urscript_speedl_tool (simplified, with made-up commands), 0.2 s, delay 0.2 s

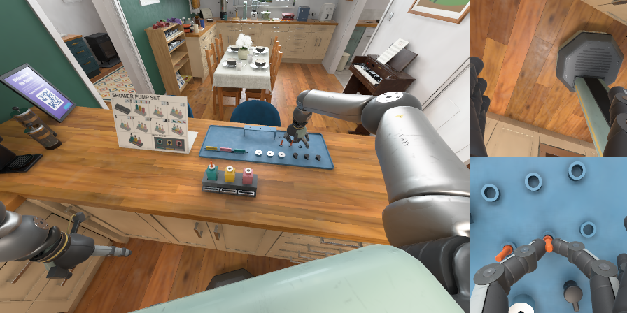R 324 602 656, 14 95 28, 96 -6 -29, 3, tips 0 -11 145, 23 82 143, 0 10 146, -23 83 143. L -405 550 81, 0 100 0, 98 0 22, 126, tips 0 76 145, 23 -74 147, 0 -74 147, -23 -74 147. Base. Camera 1588, 0 75 66, 100 0 0

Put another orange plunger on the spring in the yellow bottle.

right: speedl(in_tool([-0.134, -0.129, -0.151, 0.00, 0.00, 0.00]), a=5)
right: rq_move(255)
right: set_thumb([0.000, 0.000, 0.000])
right: set_index([0.000, 0.000, 0.000])
right: set_middle([0.000, 0.000, 0.000])
right: set_ring([0.000, -0.008, 0.004])
left: speedl(in_tool([0.000, 0.000, 0.000, 0.00, 0.00, 0.00]), a=5)
left: rq_move(0)
left: set_thumb([0.000, 0.000, 0.000])
left: set_index([0.000, 0.000, 0.000])
left: set_middle([0.000, 0.000, 0.000])
left: set_ring([0.000, 0.000, 0.000])
set_base([0.000, 0.000, 0.00])
